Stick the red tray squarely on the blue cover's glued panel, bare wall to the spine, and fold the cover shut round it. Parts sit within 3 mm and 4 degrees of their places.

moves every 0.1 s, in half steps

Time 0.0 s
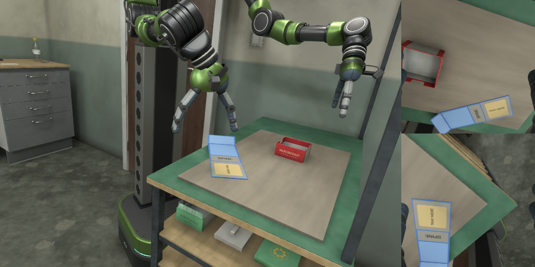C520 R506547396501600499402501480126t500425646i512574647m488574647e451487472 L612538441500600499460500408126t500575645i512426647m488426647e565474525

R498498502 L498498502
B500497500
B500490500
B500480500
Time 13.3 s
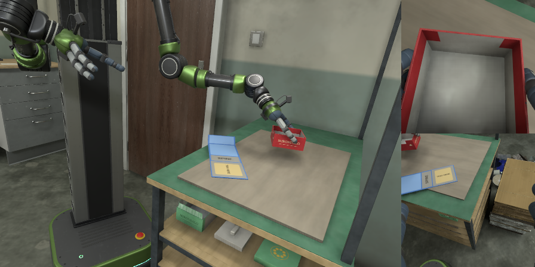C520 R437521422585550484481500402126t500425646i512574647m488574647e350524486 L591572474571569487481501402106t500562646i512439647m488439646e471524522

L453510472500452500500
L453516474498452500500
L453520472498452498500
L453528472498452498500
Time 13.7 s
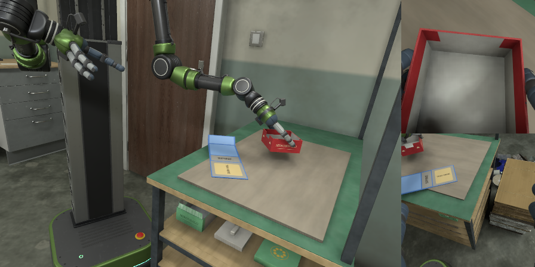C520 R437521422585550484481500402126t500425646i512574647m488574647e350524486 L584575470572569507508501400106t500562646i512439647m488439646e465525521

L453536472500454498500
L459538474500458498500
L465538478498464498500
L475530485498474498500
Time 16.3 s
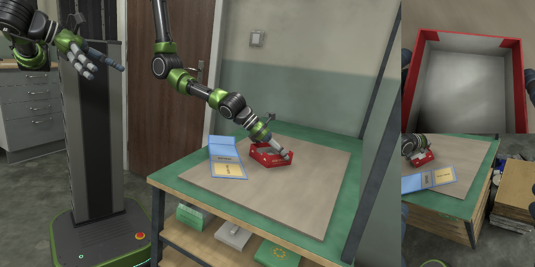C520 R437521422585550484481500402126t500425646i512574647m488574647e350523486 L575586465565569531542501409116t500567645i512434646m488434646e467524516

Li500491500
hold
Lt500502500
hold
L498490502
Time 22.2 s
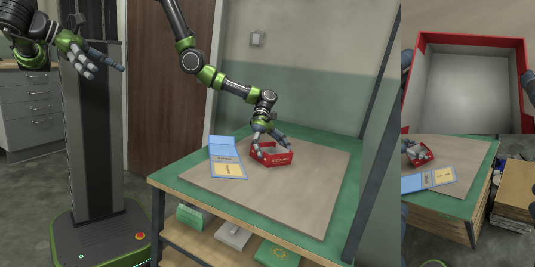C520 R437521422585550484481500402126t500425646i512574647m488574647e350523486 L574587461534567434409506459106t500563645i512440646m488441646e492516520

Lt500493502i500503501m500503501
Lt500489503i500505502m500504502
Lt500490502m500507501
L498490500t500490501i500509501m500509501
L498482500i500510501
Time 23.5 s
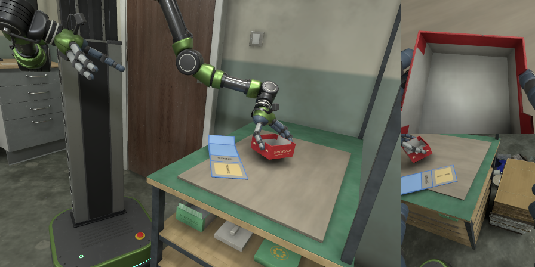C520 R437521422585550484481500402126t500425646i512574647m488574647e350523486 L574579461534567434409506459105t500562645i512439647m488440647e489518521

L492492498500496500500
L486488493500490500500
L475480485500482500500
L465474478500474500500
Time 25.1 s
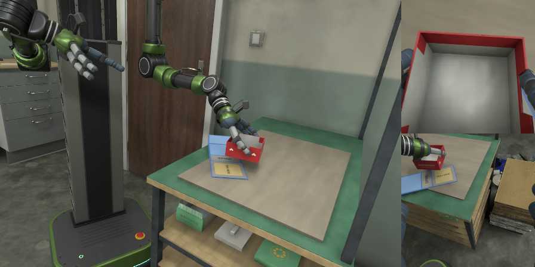C520 R437521422585550484481500402126t500425646i512574647m488574647e350524486 L546575444571568481468507405105t500562645i512439647m488440647e450526530

L438524465498456500500
L442528465498458500500
L448532467498462500500
L455530472496466498500
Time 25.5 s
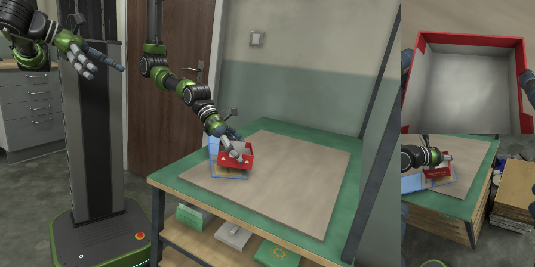C520 R437521422585550484481500402126t500425646i512574647m488574647e350524486 L537580439573568498491507401105t500562645i512440647m488440647e451526529

L465526480498474498500
L477516487498482500500
L486510493498490500500
hold
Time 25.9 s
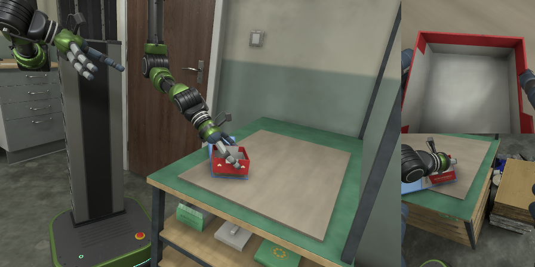C520 R437521422585550484481500402126t500425646i512574647m488574647e350524486 L533583437574568505501506400105t500562645i512440647m488440647e453526527

hold
hold
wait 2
L500504504
L500510506502500502500
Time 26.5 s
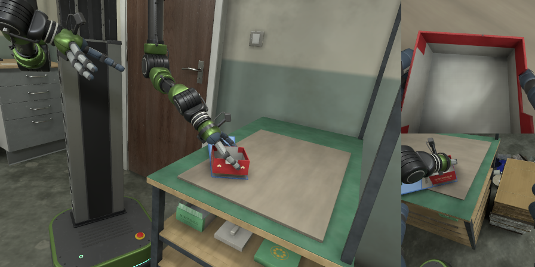C520 R437521422585550484481500402126t500425646i512574647m488574647e350524486 L533584437574568505501506400105t500562645i512440647m488440647e453526526

L500514506
L500514504
L500514502
L500512500
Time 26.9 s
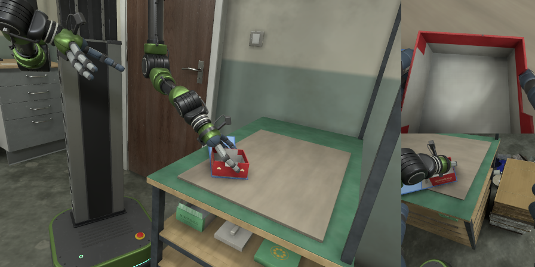C520 R437521422585550484481500402126t500425646i512574647m488574647e350524486 L533586437573568505501507400105t500562645i512440647m488440647e453526526

L500510500
L498508502
hold
hold
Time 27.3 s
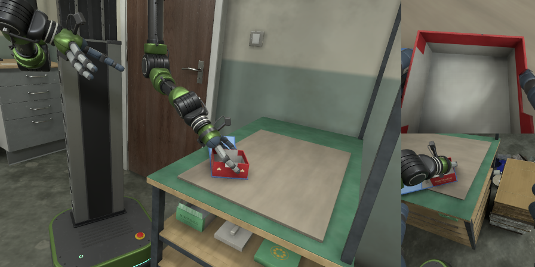C520 R437521422585550484481500402126t500425646i512574647m488574647e350523486 L534587437573568505501506400105t500561645i512439647m488440646e453526526

L498506502500498500500
hold
hold
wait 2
L500502504
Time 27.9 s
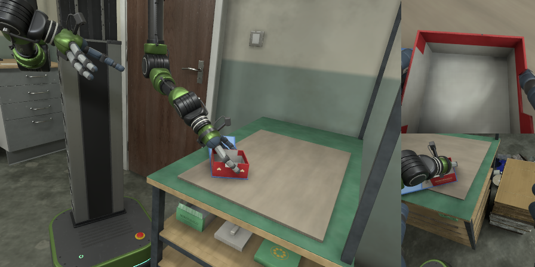C520 R437521422585550484481500402126t500425646i512574647m488574647e350524486 L534587437574568505501506400105t500561645i512439646m488440646e453526526

L500500504t500493501i500507501m500506501
Lt500498500i500502500m500502500
L498500502t500501500i500499500m500499500
Lt500502500i500498500m500498500
Lt500503500i500497500m500497500
Lt500503500i500496500m500496500
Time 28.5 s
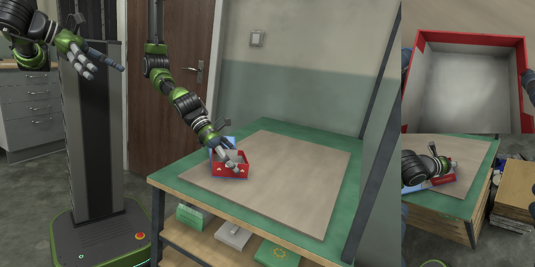C520 R437521422585550484481500402126t500425646i512574647m488574647e350524486 L533587437573568505502506400110t500564645i512437646m488437646e453526526

Lt500511500i500490500m500488500
Lt500508501i500491500
L500498502t500507500m500493500
hold
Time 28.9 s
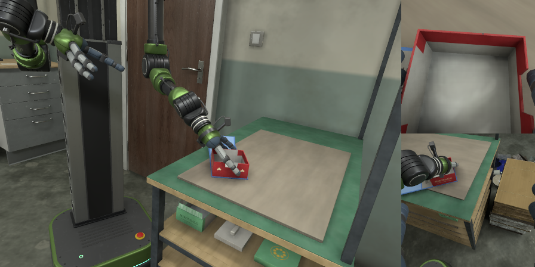C520 R437521422585550484481500402126t500425646i512574647m488574647e350524486 L533587437573568505502506400126t500574645i512426646m488425646e453526526

Lt500501500
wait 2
L498490502
L498480502
L496462502
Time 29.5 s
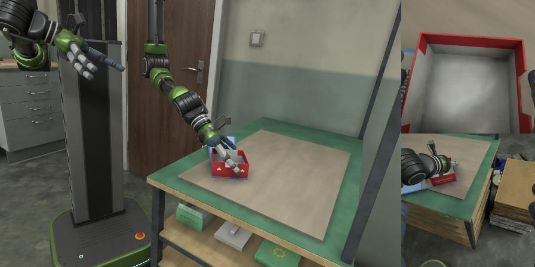C520 R437521422585550484481500402126t500425646i512574647m488574647e350524486 L533586437573568505502506400126t500575645i512426646m488426646e453526526

L494446504t500495500i500505500m500505500
L491434514498500500500t500487500i500513500m500513500
L488434531496500504500i500513500m500513500
L487448557494500506500t500488500i500512500m500512500
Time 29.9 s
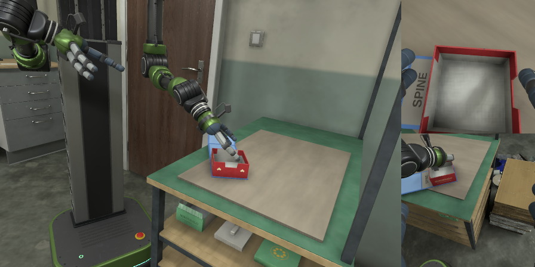C520 R437521422585550484481500402126t500425646i512574647m488574647e350524486 L532577439573568505502505400110t500564645i512437647m488437647e451526530

L486462581492502508500t500488500i500512500m500512500
L485480605488502509500t500488500i500512500m500512500
L484492621485500511500t500488500i500512500m500512500
L483500631485500513500t500488500i500512500m500512500
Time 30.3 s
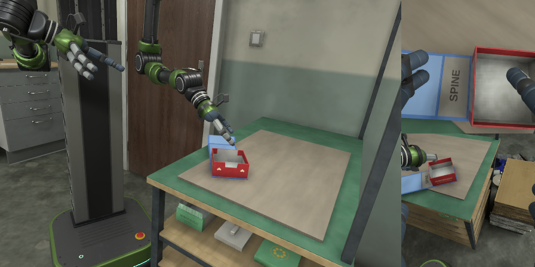C520 R437521422585550484481500402126t500425646i512574647m488574647e350524486 L530573454569573500500499400083t500551645i512451646m488450647e442524542

L483502631485500513500t500488500i500512500m500512500
L487500605488500509500t500488500i500512500m500512500
L491498564t500488500i500512500m500512500
L497498528t500488500i500512500m500512500
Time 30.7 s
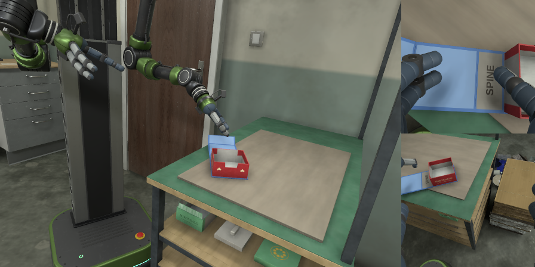C520 R437521422585550484481500402126t500425646i512574647m488574647e350524486 L528573472564576494500492400052t500535646i512466647m488466647e429520549

Lt500488500i500512500m500512500
Lt500497500i500502500m500502500
Lt500494498i500505499m500505499
Lt500499500i500501500m500501500
Lt500495499i500504499m500504499
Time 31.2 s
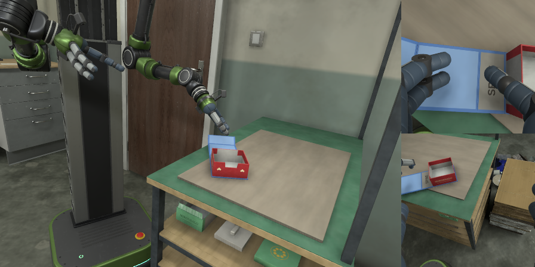C520 R437521422585550484481500402126t500425646i512574647m488574647e350524486 L528573472564576494501492400034t500526645i512475646m488474646e428520549

Lt500499501i500503501m500503501
Lt500498500i500502500m500502500
Lt500500501
Lm500501500 B496493500
B489479500
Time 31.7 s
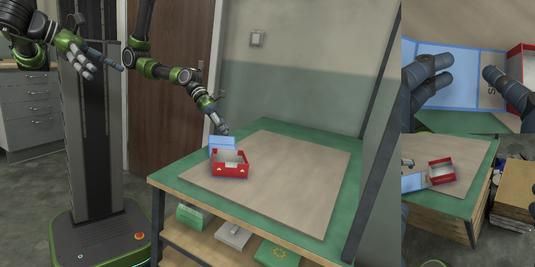C520 R437521422585550484481500402126t500425646i512574647m488574647e349524486 L528573472564577494501492400030t500524646i512477646m488476646e427520549

B481465500
B477456500
B475452500
B476454500
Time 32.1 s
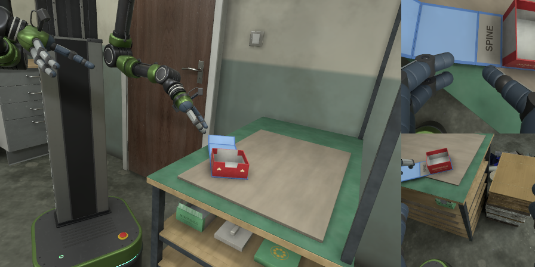C520 R416521420585549484481500402126t500425646i512574647m488574647e330523484 L507573470564576494501492400030t500524646i512477646m488477647e407520548

B480462500
R512500501500498502500 B487475500
B495490500
hold
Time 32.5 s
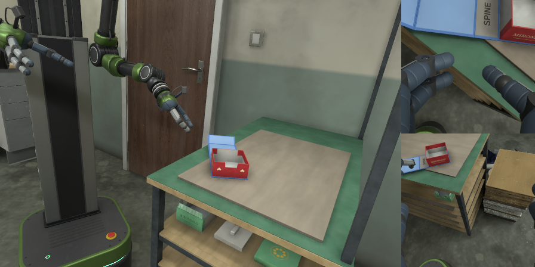C520 R402521419585550485482500402126t500425646i512574647m488574647e316524482 L493572469565576494501492400030t500524646i512477646m488477647e394520546

hold
hold
R492500500
hold
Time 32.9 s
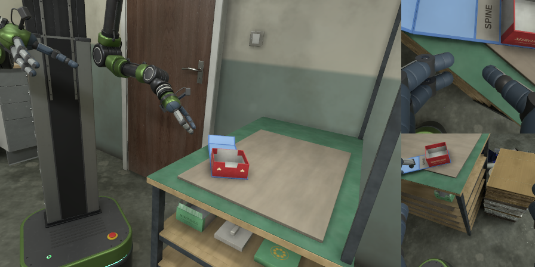C520 R405521419585550485482500402126t500425646i512574647m488574647e318524482 L495573469564577494501492400030t500524646i512477646m488477647e395520546

hold
hold
hold
hold
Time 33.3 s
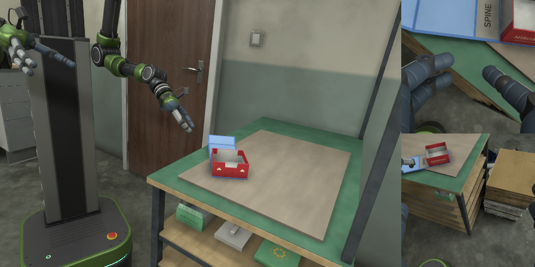C520 R404521419585550485482500402126t500425646i512574647m488574647e317524482 L494573469564576494501492400030t500524646i512477646m488477647e394520546

L510500495
L521498487
L543498482
L563498487498500502500
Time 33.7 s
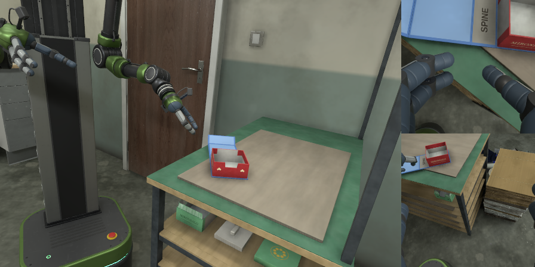C520 R404521419585550485482500402126t500425646i512574647m488574647e317524482 L497573467564576494501492400030t500524646i512477646m488477647e396521544

L581498512494500506500
L588498545492500508500
L586498576490500509500
L577498598488502509500
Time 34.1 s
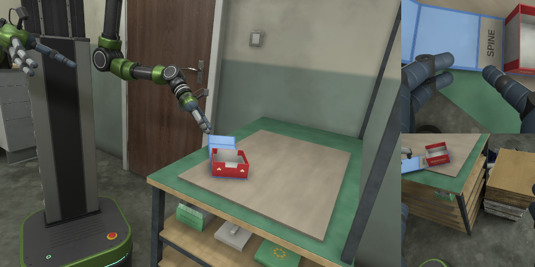C520 R404521419585550485482500402126t500425646i512574647m488574647e317524482 L512573473561579491501488401030t500524646i512477646m488477647e400524534

L564500611488502507500
L552504619490500507500
L544504616492500506500
L538506612494500506500
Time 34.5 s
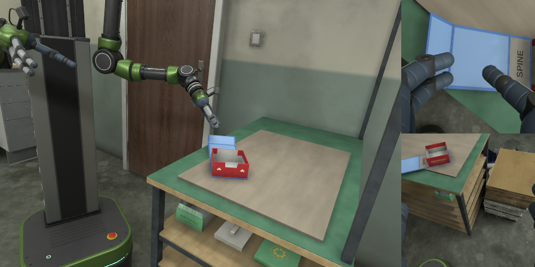C520 R404521419585550485482500402126t500425646i512574647m488574647e317524482 L521574491557581485501482402030t500524646i512477646m488477647e403525527

L529506592494500506500
L521504569
L512502541
hold
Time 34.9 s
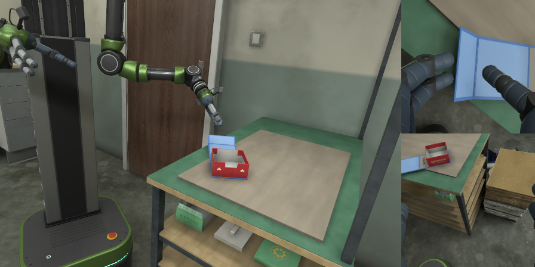C520 R404521419585550485482500402126t500425646i512574647m488574647e317524482 L525575502555582483501479402030t500524646i512477646m488477647e408525524

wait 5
L498498500
hold
hold
L496512498
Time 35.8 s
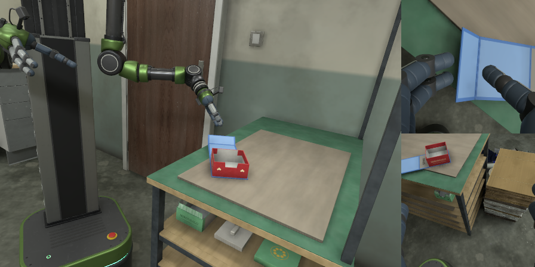C520 R404521419585550485482500402126t500425646i512574647m488574647e317524482 L525575502555582484501479402030t500524646i512477646m488477647e408525524

L496528498
L494548498498500502500
L496560500
L498560498
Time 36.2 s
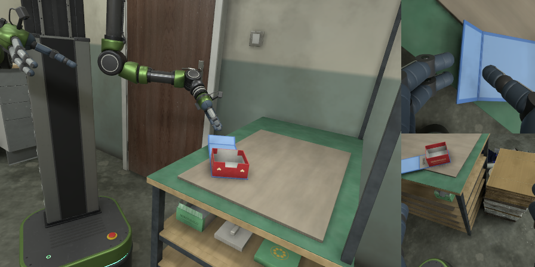C520 R404521419585550485482500402126t500425646i512574647m488574647e317524482 L524581502555582483501479402030t500524646i512477646m488477647e409525524

L498554496
L498540494
L498528494
L498514492
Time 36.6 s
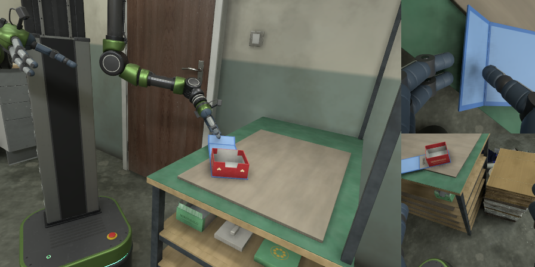C520 R404521419585550485482500402126t500425646i512574647m488574647e317524482 L525589501555582483501479402030t500524646i512477646m488477647e410525524

L499506488
L499500484500500498500
L499498482502500494500
L497494482503498486500
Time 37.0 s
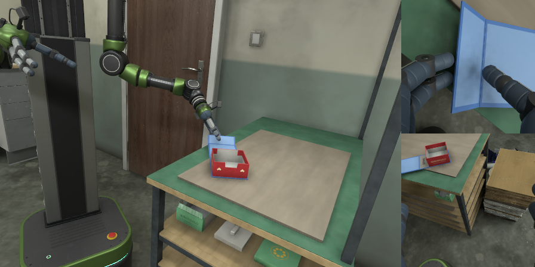C520 R404521419585550485482500402126t500425646i512574647m488574647e317524482 L525589499555582483501479402030t500524646i512477646m488477647e410525525

L497492482503496478500
L497494478506494470500
L497498478506494468500
L497500482505496476500
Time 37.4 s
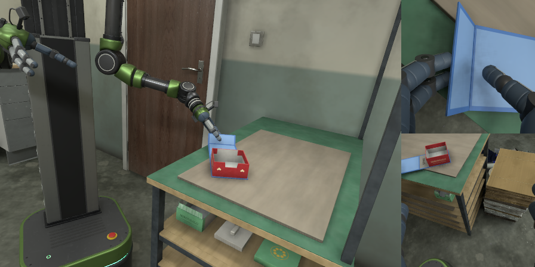C520 R404521419585550485482500402126t500425646i512574647m488574647e317524482 L525589495566574487501481402030t500524646i512477646m488477647e405525526

hold
hold
Lt500495500i500503500m500504500
Lt500494500i500504500m500505500
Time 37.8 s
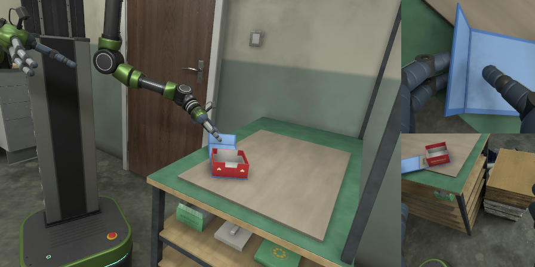C520 R404521419585550485482500402126t500425646i512574647m488574647e317524482 L525589494571570488501483402030t500524646i512477646m488477647e404525526

Lt500494500m500505500
Lt500494500i500504500m500505500
Lt500494500i500504500m500505500
Lt500494500i500504500m500505500
